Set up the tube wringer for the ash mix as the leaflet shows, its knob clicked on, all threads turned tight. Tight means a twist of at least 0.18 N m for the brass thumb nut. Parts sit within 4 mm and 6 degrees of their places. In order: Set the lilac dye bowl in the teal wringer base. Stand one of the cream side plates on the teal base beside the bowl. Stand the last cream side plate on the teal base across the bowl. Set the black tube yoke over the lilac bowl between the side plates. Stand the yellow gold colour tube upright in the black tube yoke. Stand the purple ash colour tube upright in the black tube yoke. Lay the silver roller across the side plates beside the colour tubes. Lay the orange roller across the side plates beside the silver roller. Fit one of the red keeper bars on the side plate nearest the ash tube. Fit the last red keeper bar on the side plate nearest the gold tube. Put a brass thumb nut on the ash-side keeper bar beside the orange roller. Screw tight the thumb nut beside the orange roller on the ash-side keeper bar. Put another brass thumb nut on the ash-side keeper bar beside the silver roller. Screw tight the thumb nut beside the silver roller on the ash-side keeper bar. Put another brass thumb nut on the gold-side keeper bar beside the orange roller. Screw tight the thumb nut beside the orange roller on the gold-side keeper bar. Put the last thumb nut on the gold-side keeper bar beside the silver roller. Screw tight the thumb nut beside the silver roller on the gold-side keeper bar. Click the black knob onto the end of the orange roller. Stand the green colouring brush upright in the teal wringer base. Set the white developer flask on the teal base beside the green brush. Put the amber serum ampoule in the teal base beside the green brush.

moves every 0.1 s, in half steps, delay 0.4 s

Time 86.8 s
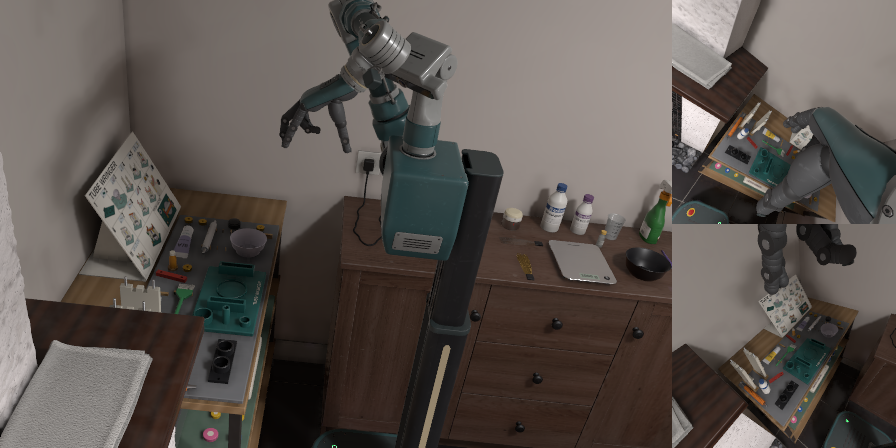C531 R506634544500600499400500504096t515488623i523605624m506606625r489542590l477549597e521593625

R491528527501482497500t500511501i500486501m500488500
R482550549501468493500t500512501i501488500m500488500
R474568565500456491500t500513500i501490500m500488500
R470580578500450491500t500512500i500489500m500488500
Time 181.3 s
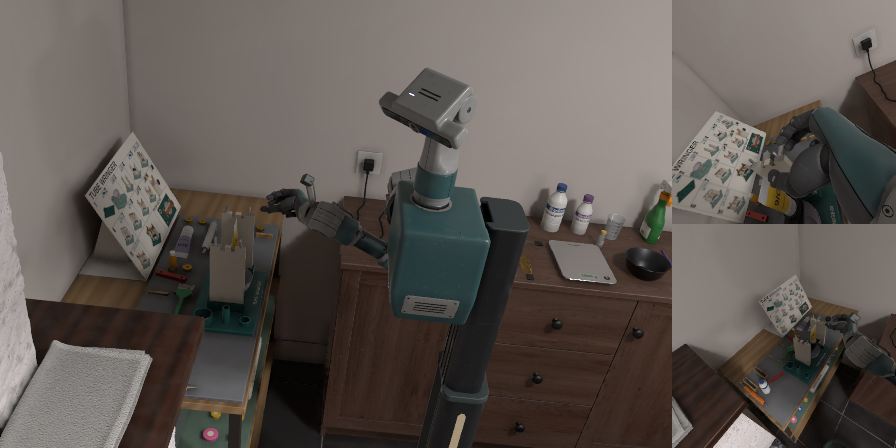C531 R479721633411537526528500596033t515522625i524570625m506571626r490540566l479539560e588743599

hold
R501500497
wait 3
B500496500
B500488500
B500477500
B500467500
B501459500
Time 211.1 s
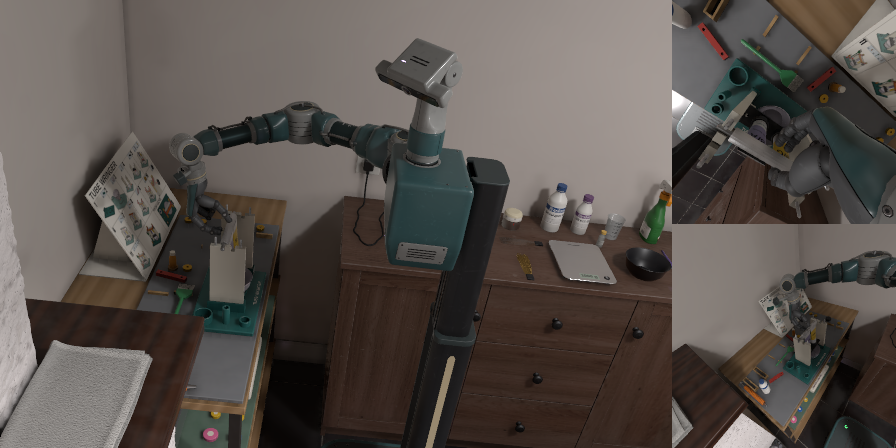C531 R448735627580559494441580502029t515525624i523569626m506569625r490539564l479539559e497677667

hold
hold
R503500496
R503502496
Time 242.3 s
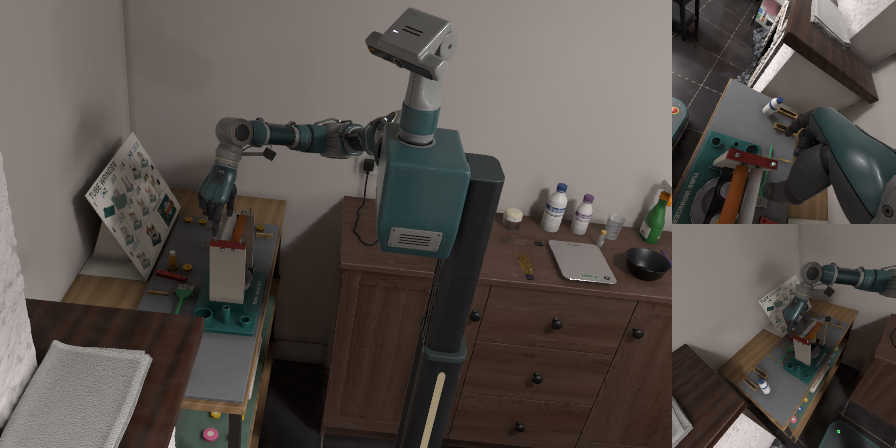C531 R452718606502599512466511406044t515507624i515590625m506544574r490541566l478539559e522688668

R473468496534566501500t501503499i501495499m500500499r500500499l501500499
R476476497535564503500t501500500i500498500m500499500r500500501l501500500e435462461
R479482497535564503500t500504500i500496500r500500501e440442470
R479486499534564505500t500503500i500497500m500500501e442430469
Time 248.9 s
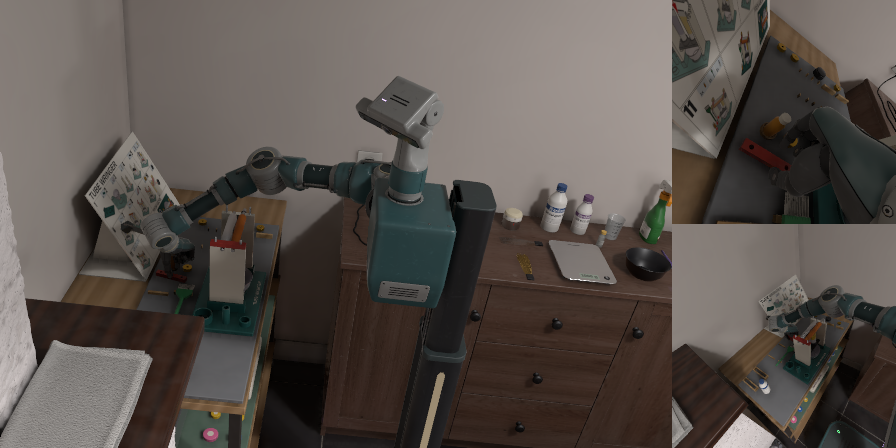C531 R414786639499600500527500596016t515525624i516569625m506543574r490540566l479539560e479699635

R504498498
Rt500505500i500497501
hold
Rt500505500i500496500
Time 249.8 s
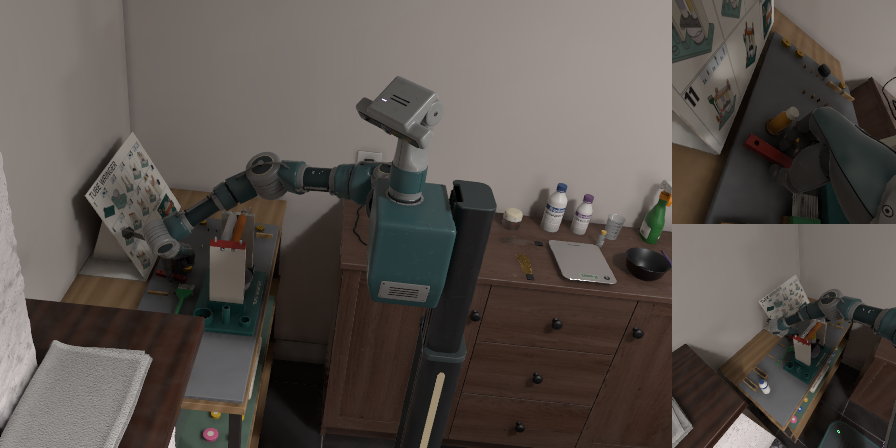C531 R414789638498600500526500596010t515530624i516566626m506543574r490540566l479539560e479701634

Rt500507498i501492497m500500498r500500498l500500498
Rt501511496i502488495m500500497r500500497
R504492498t501512496m500500497l501500497
R504478498t501513496i502488496m500500497r500500497
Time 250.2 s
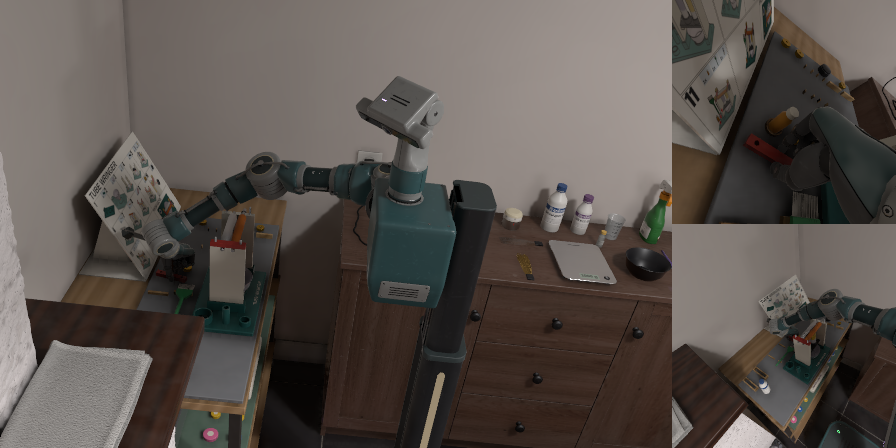C531 R414789638498600500526500596004t515533625i516561626m506543574r490540566l479539560e479701634

R502466499m500500497r500500497l501501497
R504460498m500500497r500500497
R504468498m500500497r500500497l500500498e498478505
Rm500500497r500500497l500500498
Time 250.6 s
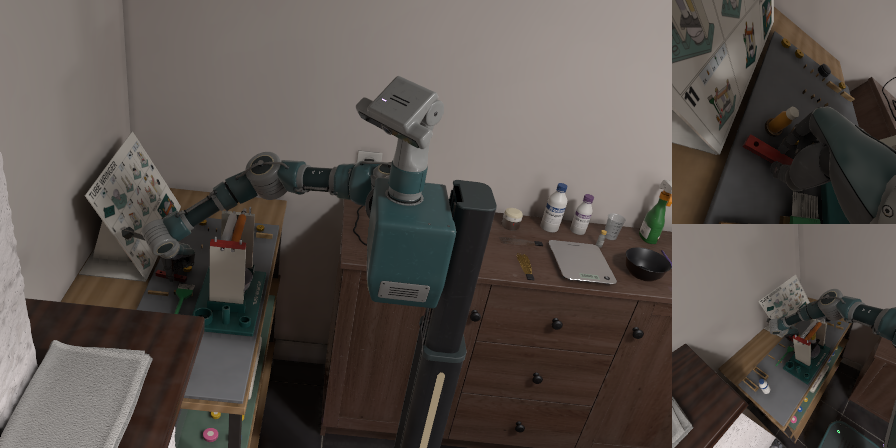C531 R414789638499600500526500596003t515533624i516559625m506544572r490540563l479539558e479701634

hold
R503498496m500500497r499501498l500501498
hold
hold
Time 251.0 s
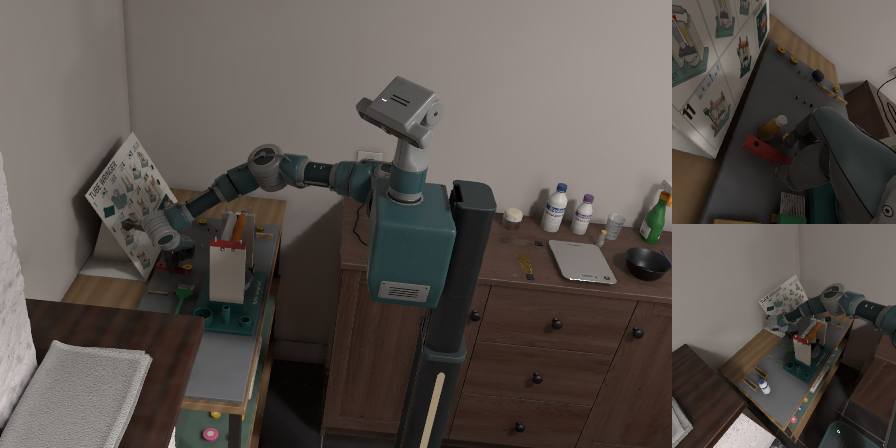C531 R414782639498600500526500596003t515533624i516559625m507544568r491540560l479540555e479696637

R511476499501500497500m500501498r500501499l500501499
R519452497
R526426498503500496500
R533410499504500494500t502513496r500502499
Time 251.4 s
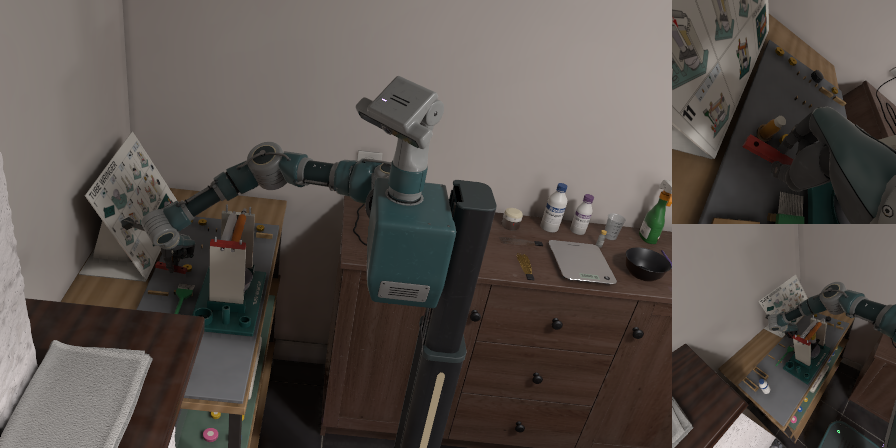C531 R414781638498600500526500596003t515533624i516559625m507544565r490541557l478541552e479696637

R538396499504500491500
R541390497506500490500e518436527
R541388497506500490500e518434522
R541386497506500490500e522438522
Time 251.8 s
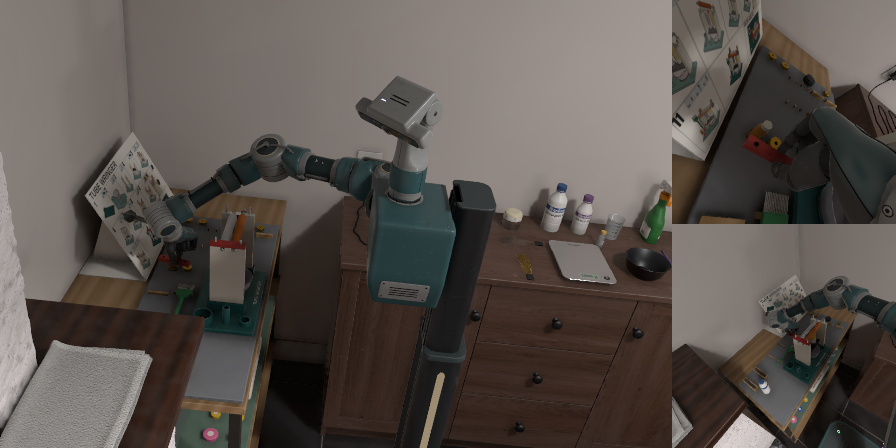C531 R417775638500600501526500597004t515533624i516559625m507545563r490541556l478542551e481690641

R547388499507496492500e526430520
R554392500511494495500e530426519
R569406503516486496500e540434527
R586424510518480500500e554436536
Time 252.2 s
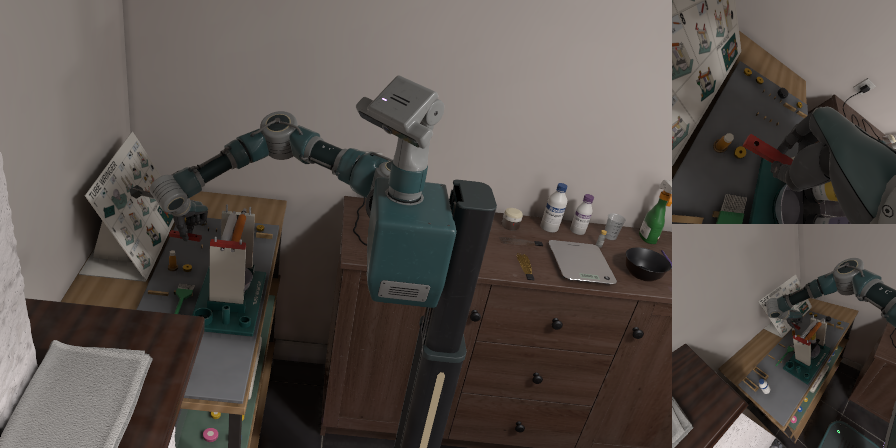C531 R426751638506600505525494597004t515533624i516559626m507545563r490543556l478542551e485677648

R596450521510480506500e575452556
R598474529495486512500e593482574
R583496532480490510500
R565508526473494509500
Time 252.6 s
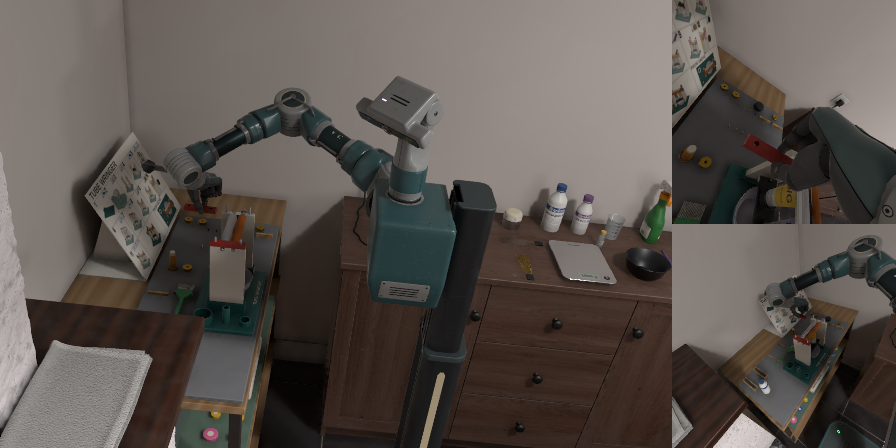C531 R437729639509599513520486597004t515533624i516559626m507545563r490543556l478542551e492662653

R538520512480496505500
R514528502
R503520496
R500508496
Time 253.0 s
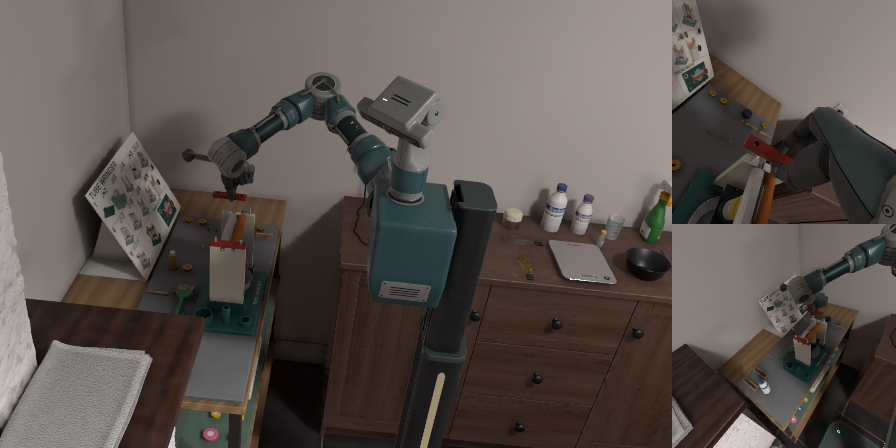C531 R456722645500599512509488599004t515533624i516559626m507545563r490543556l478542551e511657668

hold
hold
hold
R502502499
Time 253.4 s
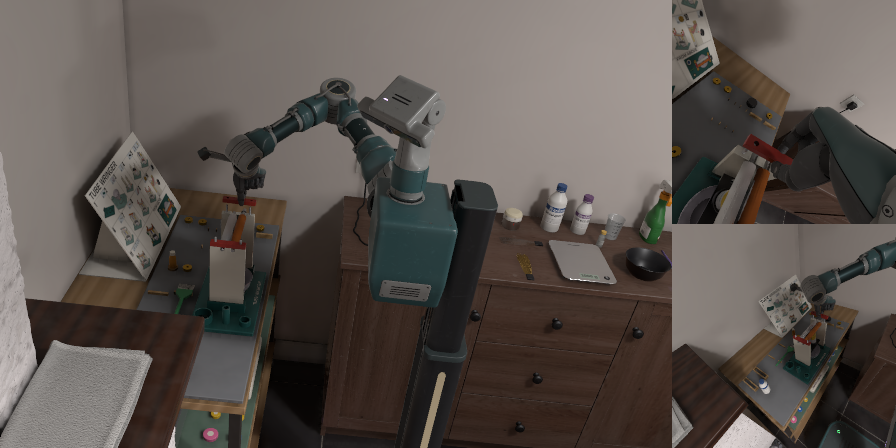C531 R460727646498600503507497600004t515533624i516559626m507545563r490543556l478542551e518662673

R502508499501498502500
R502510499
R502510499
R502510499
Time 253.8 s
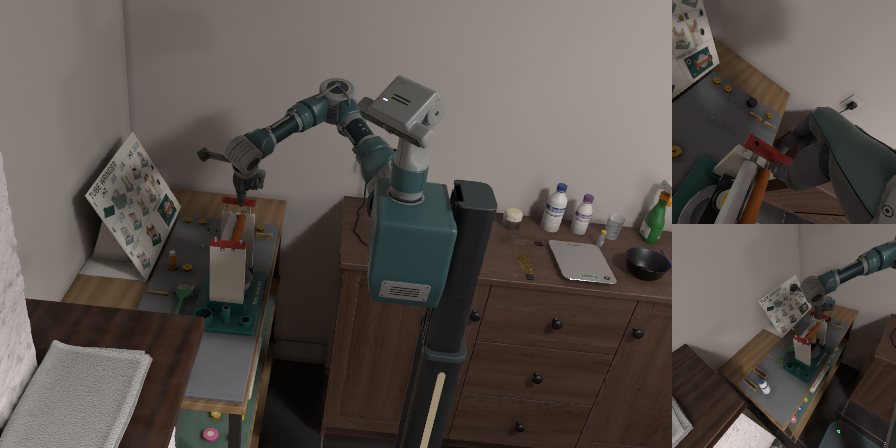C531 R460727646498600503508497600004t515533624i516559626m507545563r490543556l478542551e518662673

R501512497
R501512497
R502510499
R502510499
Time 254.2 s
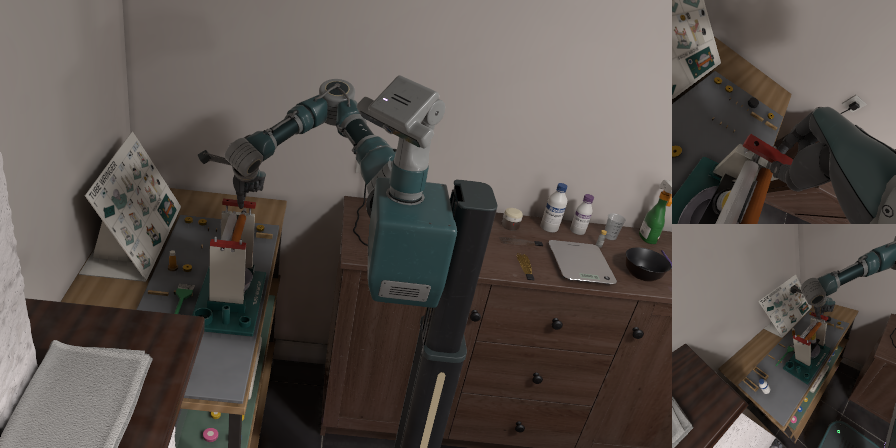C531 R460729647497600503507497600004t515533624i516559626m507545563r490543556l478542551e518663673

R504510498
R504510498
R502510499
R502510499
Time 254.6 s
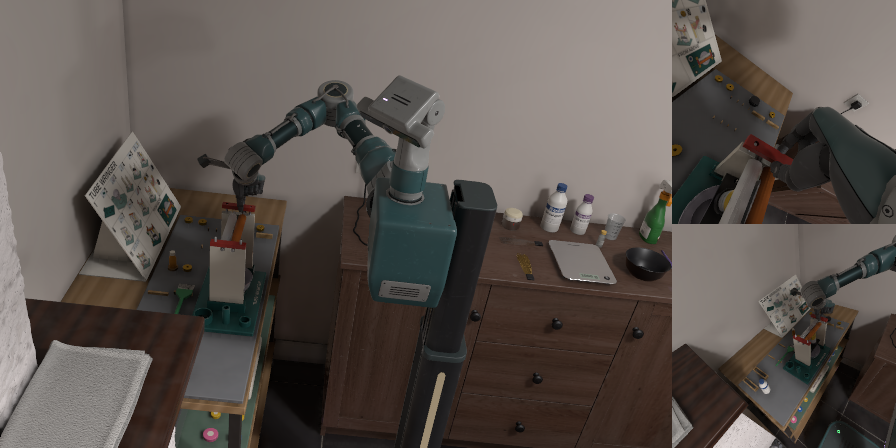C531 R460732647497600503507497600004t515533624i516559626m507545563r490543556l478542551e518664673

R503498496
hold
hold
hold
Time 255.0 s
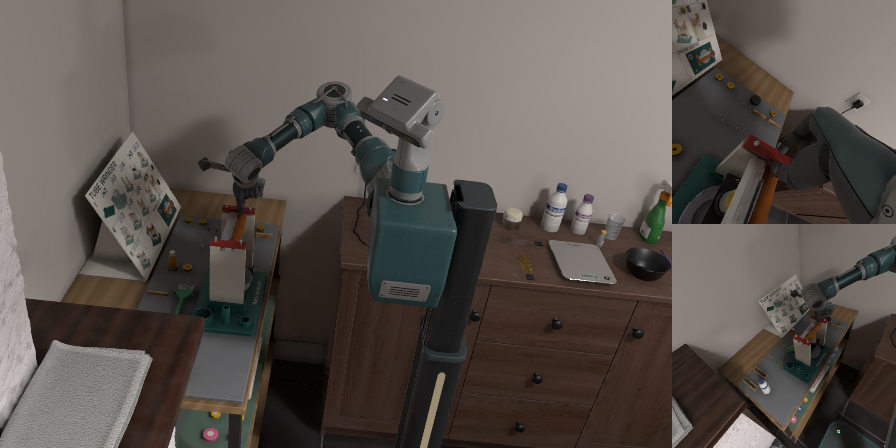C531 R460734647497600504507497600003t515534624i516559626m507545563r490543556l478542551e517665673

hold
hold
Rt501510497i501490497
Rt501504499i501496499
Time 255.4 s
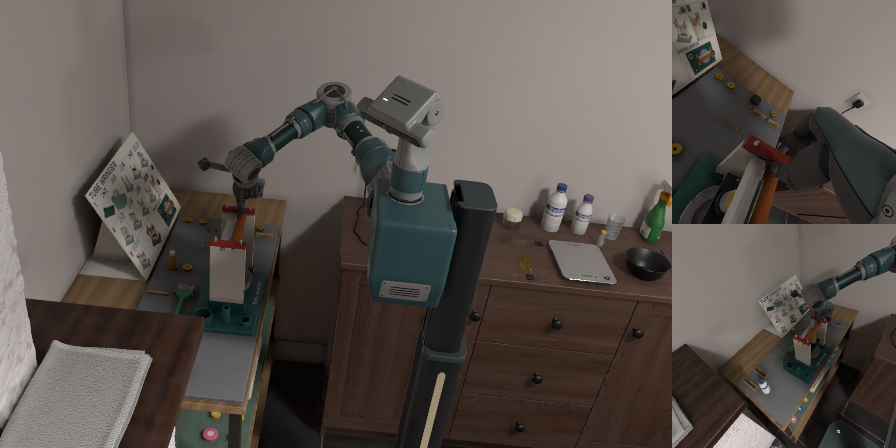C531 R460734647497600503507497600003t515534624i516559626m507545563r490543556l478542551e517665673

Rt500499500i500501500
Rt500499500
Rt500498500i500501500
Rt500498500i500502500
Rt500496500i499504500
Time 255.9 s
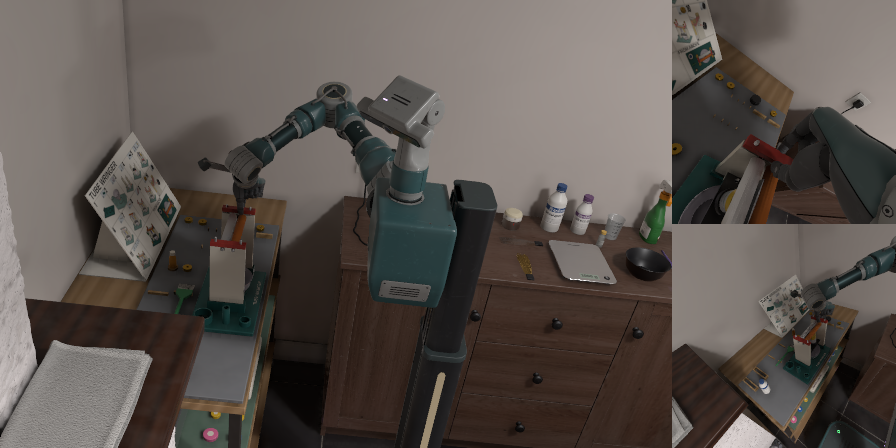C531 R460734647497600503507497600004t515533624i516560626m507545563r490543556l478542551e517665673

Rt500496500
hold
Rt500498500
hold
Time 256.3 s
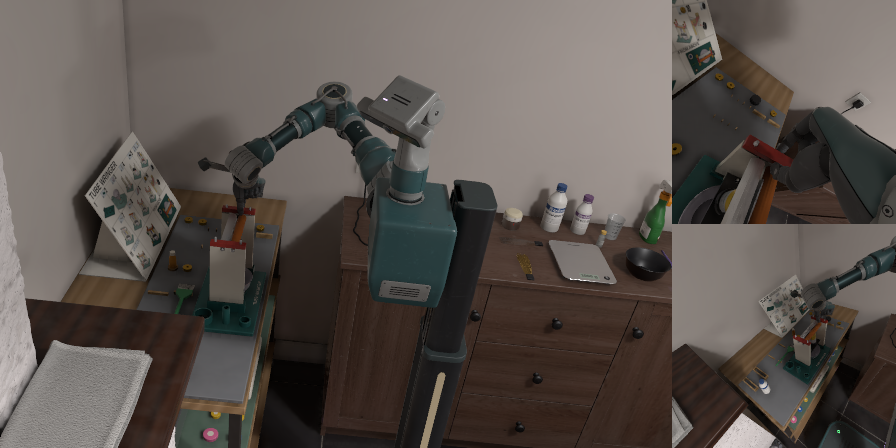C531 R460734647497600503507497600007t515531624i516561626m507545563r490543556l478542551e517665673

R501488497
R503472496t501499500
R503460496t500501500m500500502r500499502l500499501
R504456496m500499507r500498506l501498505
R503468496m500499505r500499504l500499503
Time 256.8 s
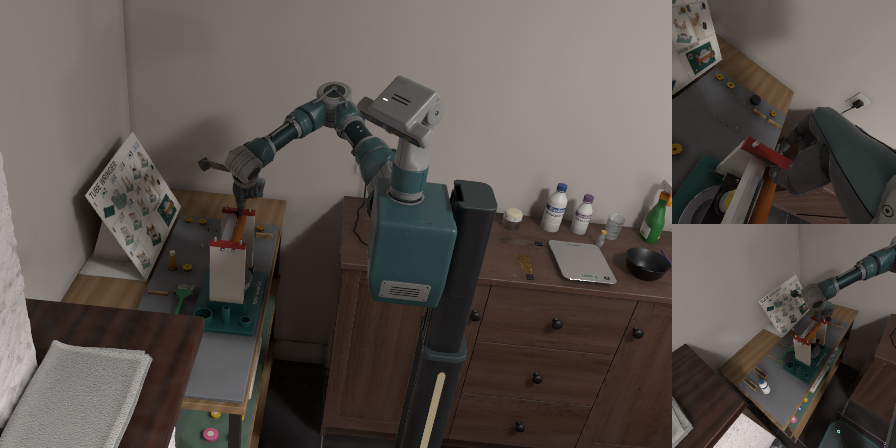C531 R460734647497600503507497600012t515528624i515565626m507545563r490543556l478542551e517665673

Rm500498505r500497504l501498503
R502498499m500498504r500498504l501498503
hold
Rm499502503l500500501
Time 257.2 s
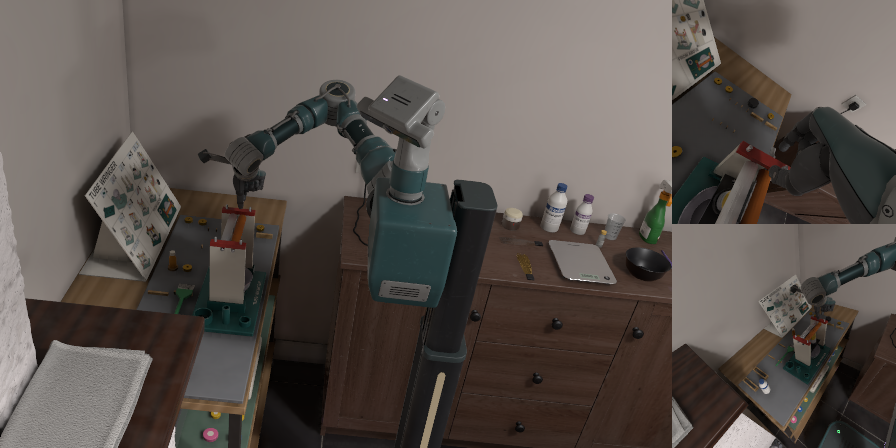C531 R460727647497600503507497600012t515528624i515566626m507544566r490542558l478541553e519663673

Rt500497501i500504501m499502505r500501501l500501501
Rt500487503i500516502m499502517r500501501
Rt500473501i505529500m498518539r500501501
Rt500467498i507529498m498550546r500500501l500500501
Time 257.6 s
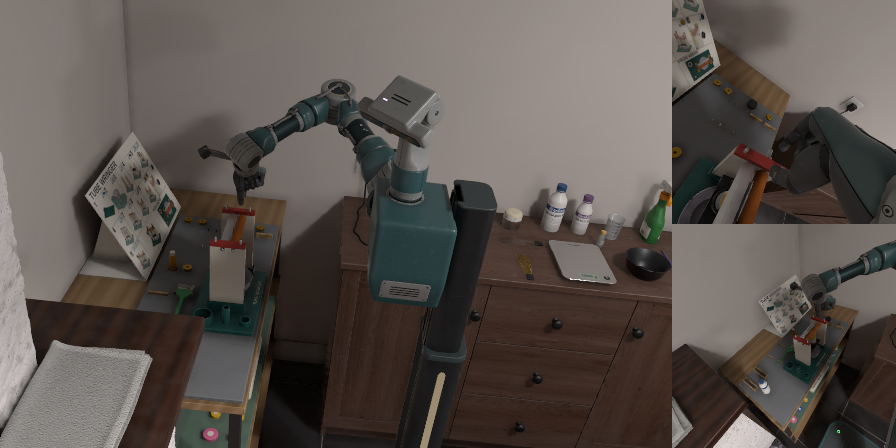C531 R460725647497600503507497600010t515528624i515566626m507542571r490539564l479538557e519663674

Rt500473496i506523497m500555533r500500501l500500501
Ri505513497m502539512
Rm502520501
Rm501509499
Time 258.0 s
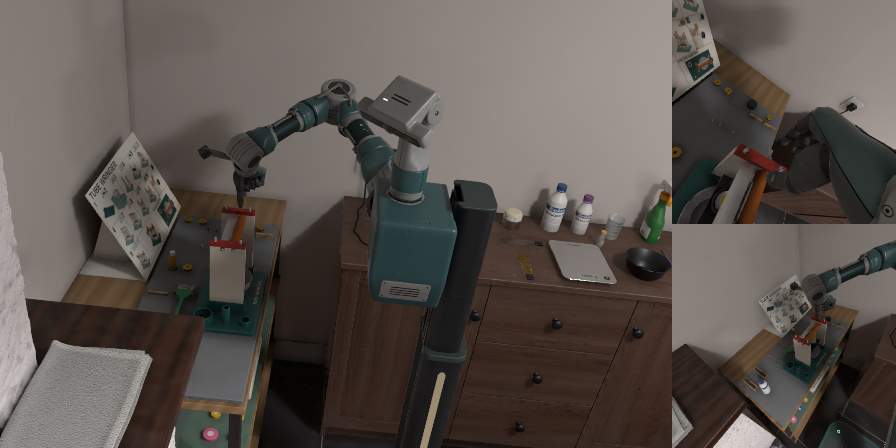C531 R460725647497600503507497600034t515515627i516582628m505545593r490540565l479539558e519663674

hold
hold
R501484497493488499500t500511502i500490502m500495500
R499470498485474496500t500517502i500484502m500489500
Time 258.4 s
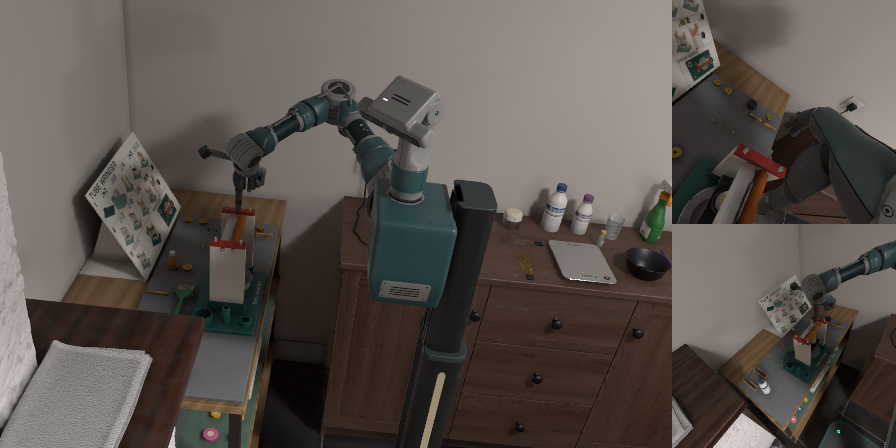C531 R460725647497600503507497600096t515488623i523605624m506601626r490540566l479539559e519663674

R496460496476462497500t500516501i500485501m500488500
R491460491470452493500t500511500i500489500m500488500
R482468482466444490500t500510500i500490500m500488500e539506514
R474478475467442488500t500513500i500489500m500488500
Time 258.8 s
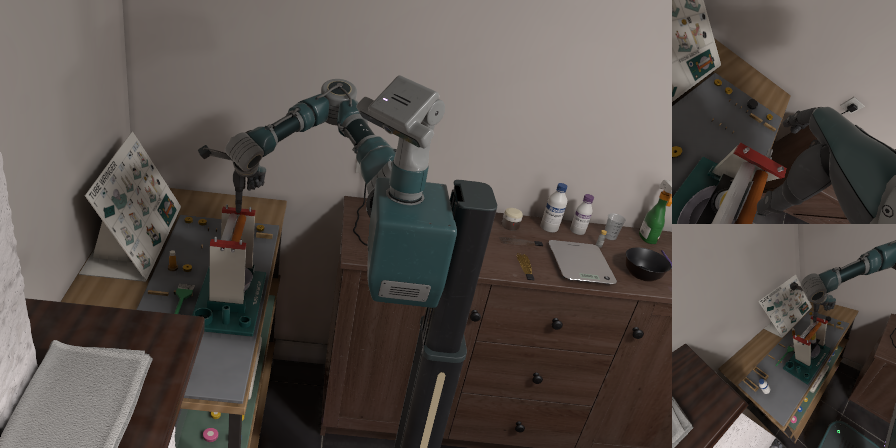C531 R460725646497600502504498600096t515490623i524603625m506605625r490540566l479539559e520663674

R469488469467440483500t500512500i500489500m500488500
R466498463468440480500t500510500i500489500m500488500
R465502462470440477500t500502500i500494500m500493500
R464502460474440475500t500502500i500496500m500495500
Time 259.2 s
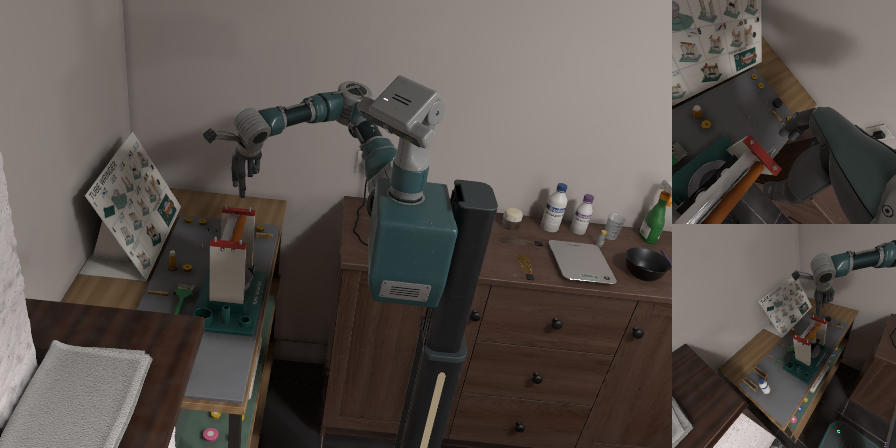C531 R458717644505598482472519594063t515508625i524585626m506589625r490540566l479539559e530664678

R464506460477440471500t500502499i500497499m500499499
R466514459478440471500t500507499i499496499m500496499r500500498l500500499e423494458
R473530464482442469500t500501500i500499500m500499500r500500501l501500500e420500453
R479546472485446470500t500503500i500499500m500498500r499500500
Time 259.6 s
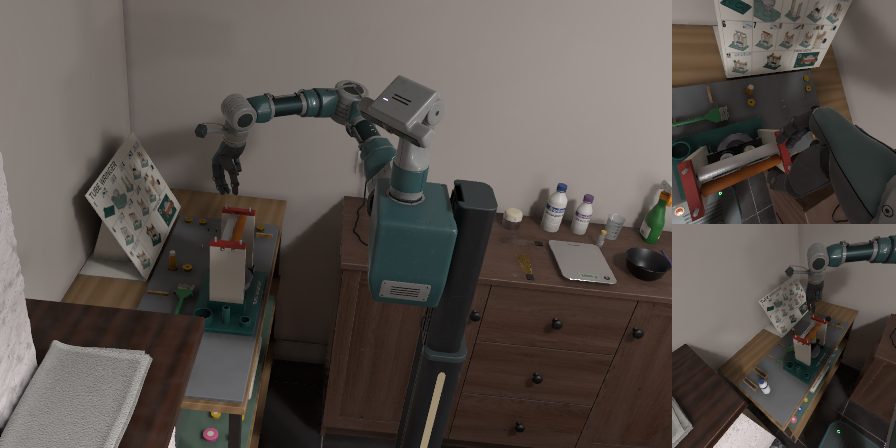C531 R452715637530590467441544567037t515521625i524572626m506574626r490540566l479539559e525663676

R487558479491454473500t500498500i500502500m500500501r500500501l500500501
R493560486493460477500i500502500
R497552490495470482500
R501542493496478488500
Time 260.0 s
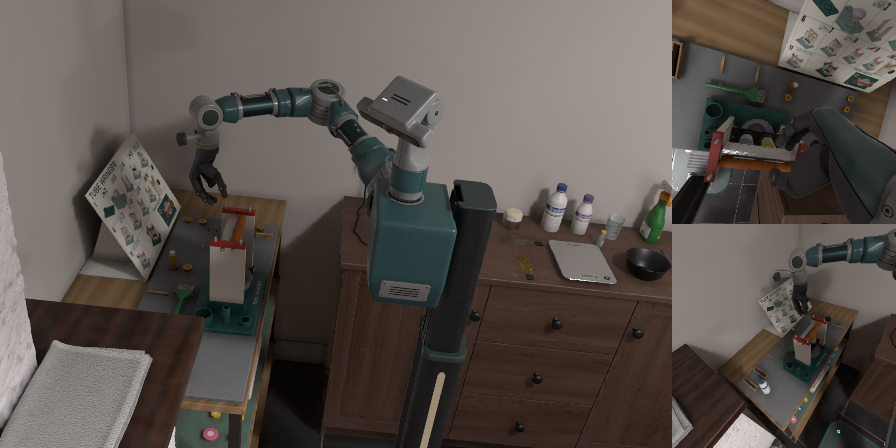C531 R445718629561575474431566530030t515525624i523569625m506571625r490540565l479539559e509662668

R503524496499488494500
hold
hold
R503498496501500502500
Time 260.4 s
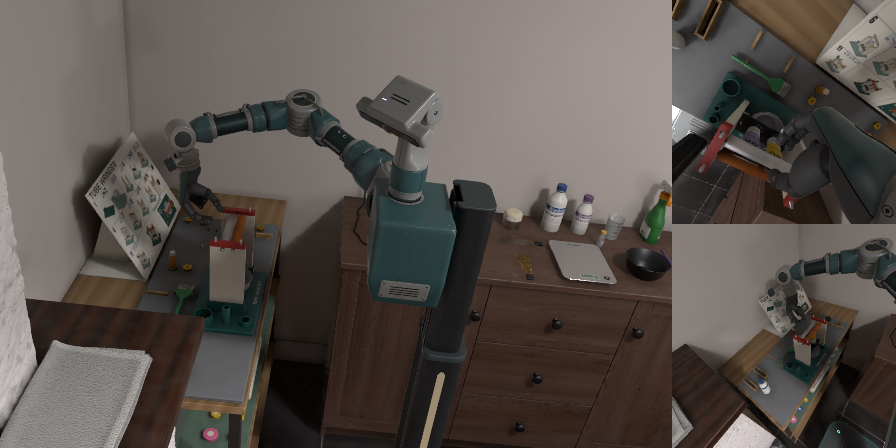C531 R443730627579561490439579506033t515523624i524571625m506571626r490540566l478539560e497668660

hold
hold
R502498499
hold
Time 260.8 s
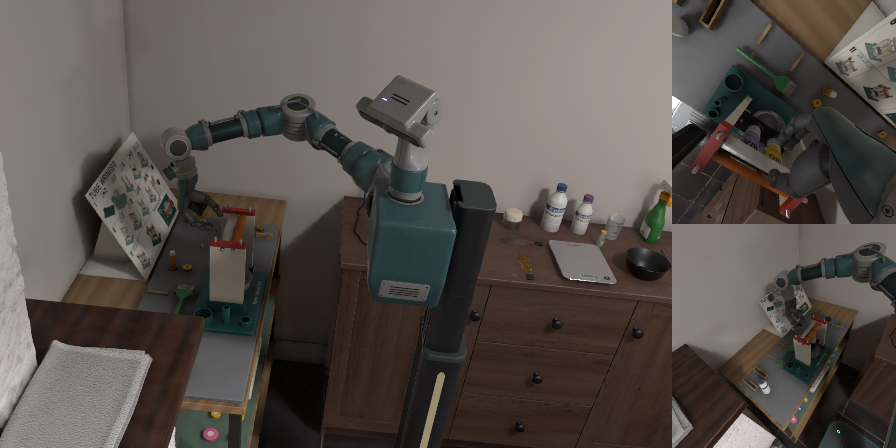C531 R443733627581559494441581502033t515523624i524571625m506571626r490540566l478539560e495670658

R510502497
R521512496
R531518495e514504515
R535522498e517500516
R534520496e517504516
R530518496
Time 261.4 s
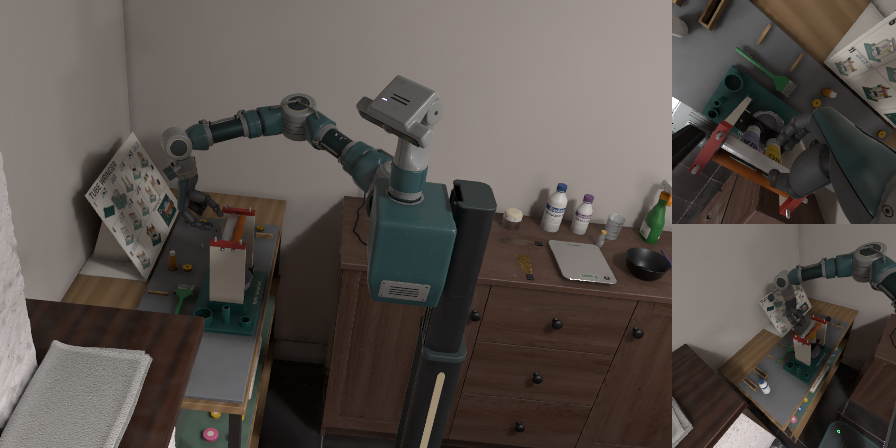C531 R444733627580559494441581503033t515523624i524571625m506571626r490540566l478539560e495670658

R521512496
hold
hold
hold
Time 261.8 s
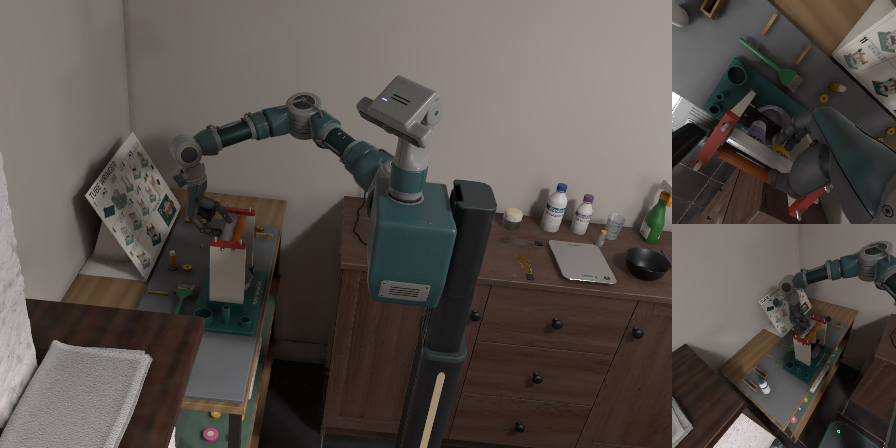C531 R450738627580559494441581503033t515523624i524571625m506571626r490540566l478539560e499670662

hold
Rt500502500i500498500m500496499
Rt500504500i500496500m500494499
Ri500496500
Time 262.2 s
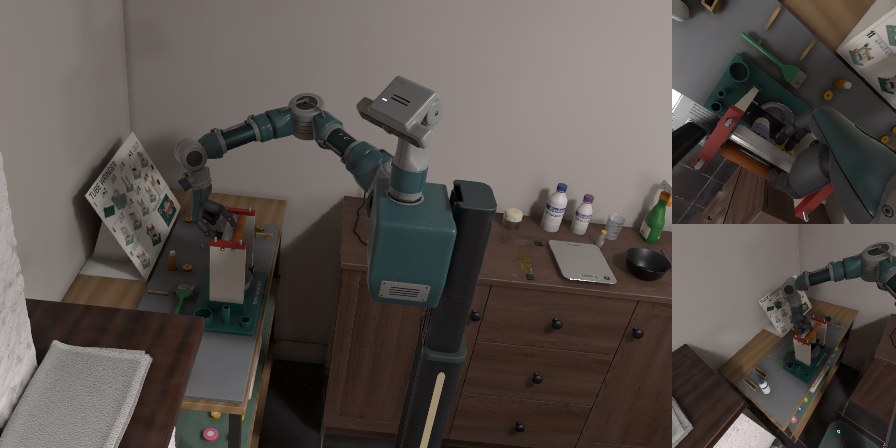C531 R452739626580559494441581503033t515523624i524571625m506571626r490540566l478539560e500671663

Rt500504500i500496500m500496500
Rt500503500i500496500m500496500
Rt500503500i500496500m500496500
Rt500503500i500495500m500501500
Rt500501500i500495500
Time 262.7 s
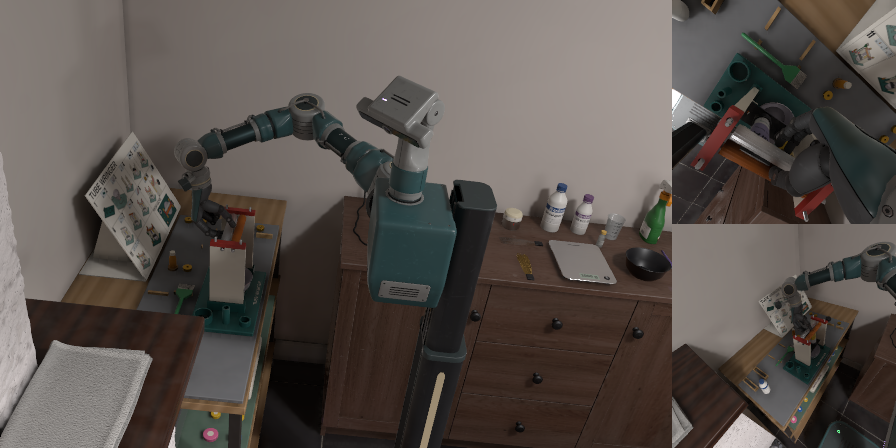C531 R452739626580559494441581503026t515526624i524567625m506566625r490540566l478539560e500671663

R504498498t500502499i500499499m500498499
Rt501509497i499496498m500494498r500500498l501500498
Rt501515495i499493497m500491497r500500497
Rt501516495i499492497l501500497
Rt501514496r500500497
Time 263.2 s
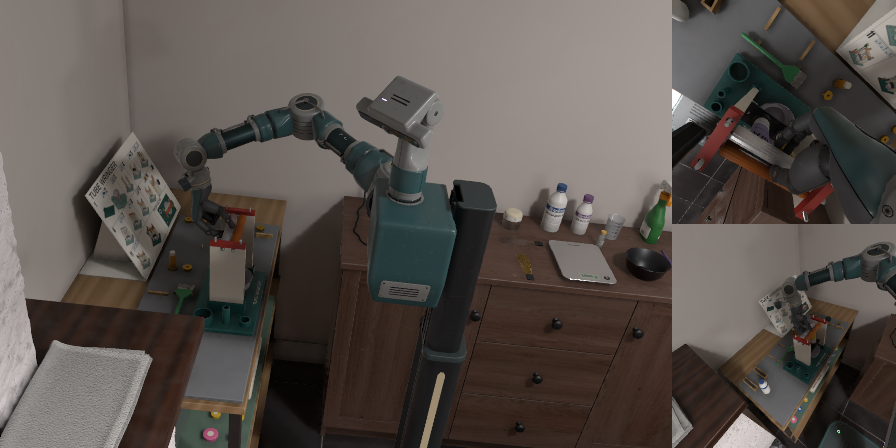C531 R452739626580559494441581503020t515529624i524563626m506565625r490540566l478539560e500671663

Rr500500497l501500497
Rt501514496
Rr500500497l500500498
Rl500500498
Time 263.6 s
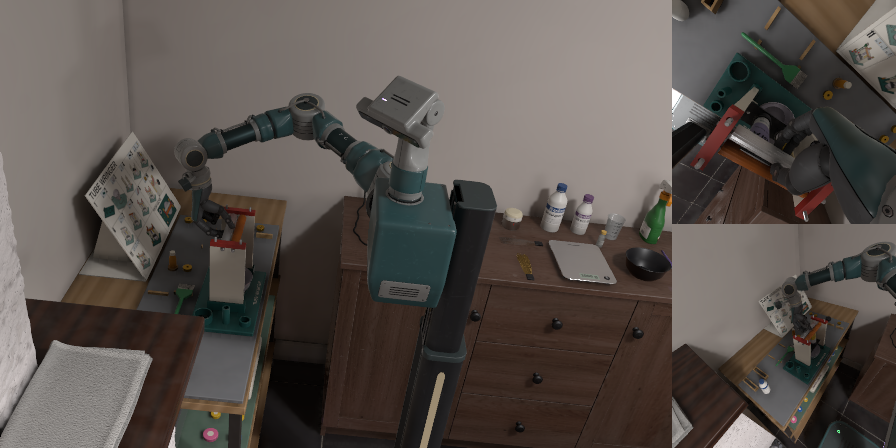C531 R452739627580559494441581503017t515531623i524563625m506563625r490540563l479539557e500671663

Rr499500497l500500498
R503496496
R503494496
Rr500501499l500501499
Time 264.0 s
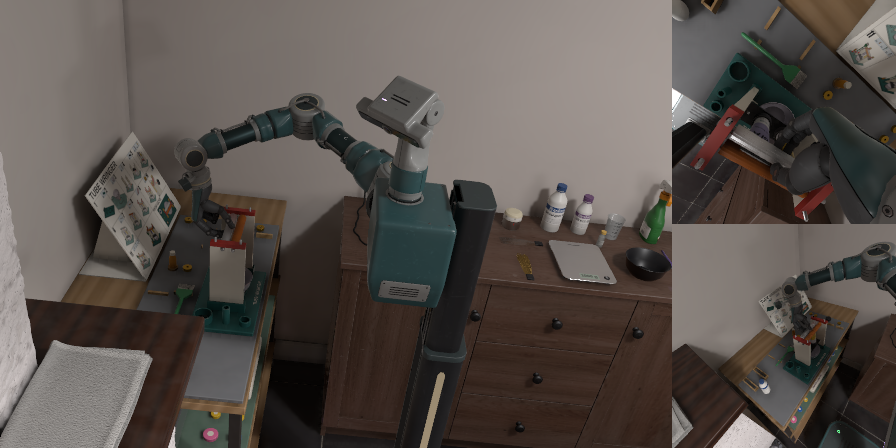C531 R452739627580559494441581503017t515531623i524562625m506563625r491540560l479539554e500671663

R502496495
R502502495
R503506496r500502499l500501499
hold
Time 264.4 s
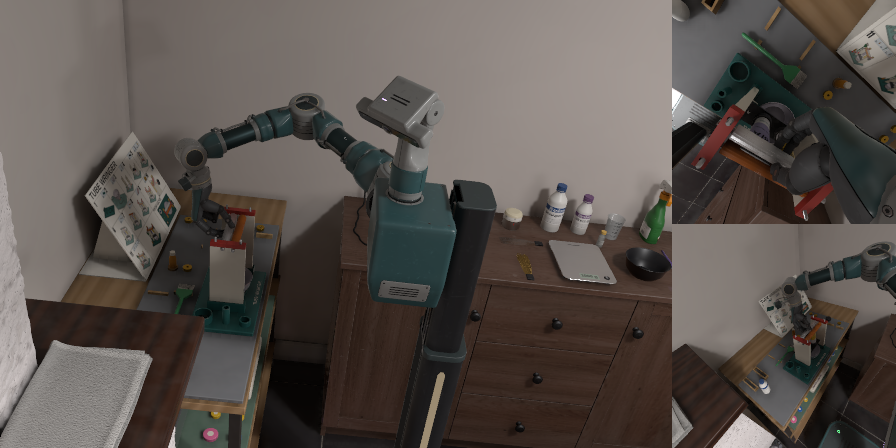C531 R452739626580559494441581503017t515531623i524562625m506563625r490540558l479539552e500671663

hold
Rt501511497i499495499m500494498l500501500
Rt500504499i500498499m500498499l500500501
Rt500499500i500501500m500501500r500499500
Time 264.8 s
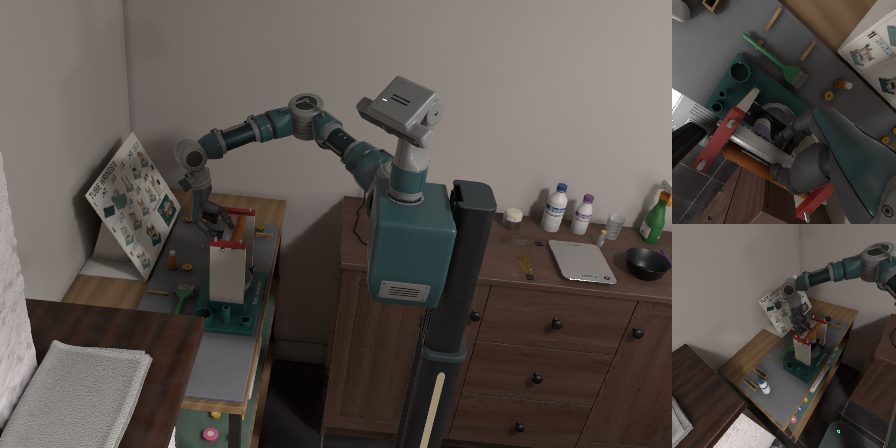C531 R452739626580559494441581503017t515530624i524562625m506562625r490542556l478541551e500671663

Rt500499500i500502500m500502500l500499500
Rt500499500i500502500m500502500
Rt500498500i500503500m500503500
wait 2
R499496498t500499500i500502500m500502500r500500503l501499502
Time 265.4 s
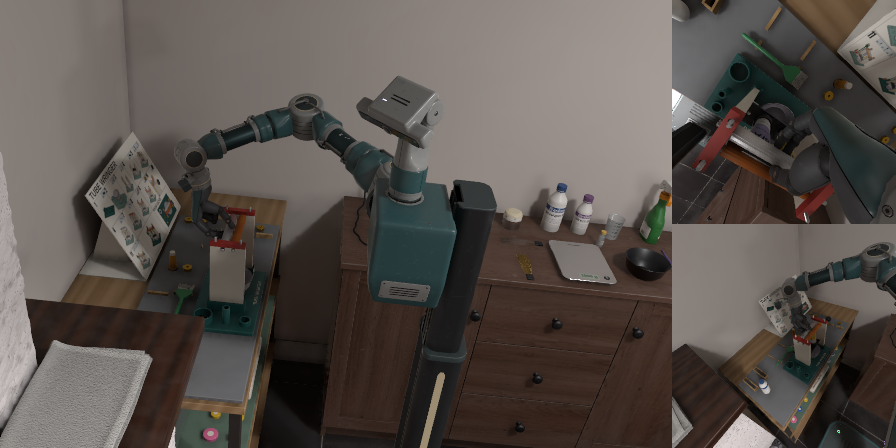C531 R452740626581559494441581503020t515528624i524563625m506563625r490541556l478541552e500671663

R487486497m500502500r500499503l501499505
R474472497i500502501r500499507
R465462497t500499501
R464462500r500499503l500500502
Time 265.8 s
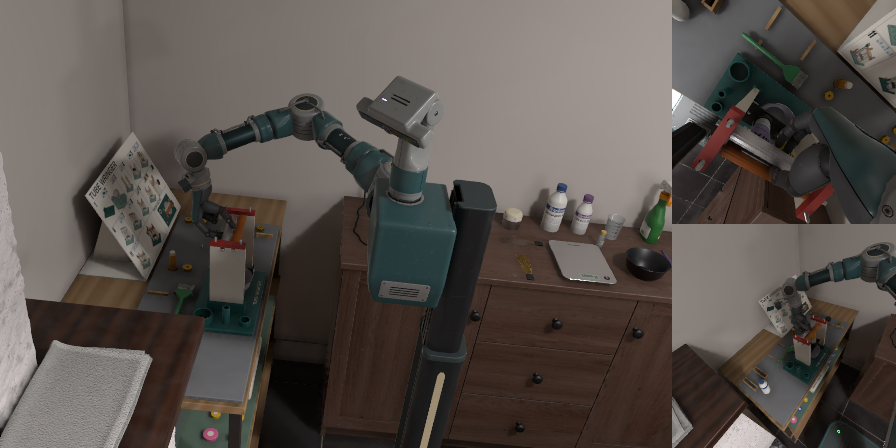C531 R452740626580559494441581503025t515526624i524566625m506566625r490541556l478540551e500671663

R478474500r500500502l500500502
R493490499r500500502
Rl500500502
hold
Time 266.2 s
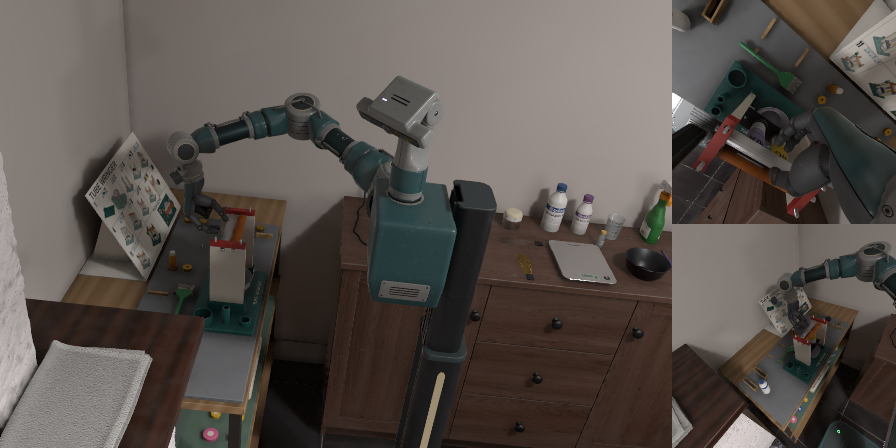C531 R446734626580559494441581503028t515525624i524569626m506568625r490540563l478540556e497670661

Rr500500501l501500501
hold
hold
R502500495
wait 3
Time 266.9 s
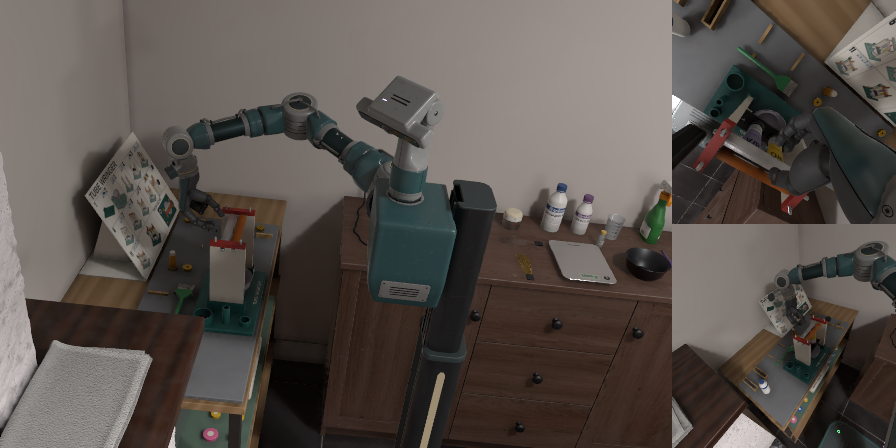C531 R444732627580559494441581503028t515525625i524569626m506568625r491540566l479539559e495669659

R492518506508512503500t500498500i500502500m500502501
R480538514517526507500t500497500i500503500m500504501e488504490
R471558522525542510500
R466564526531552513500m500502500
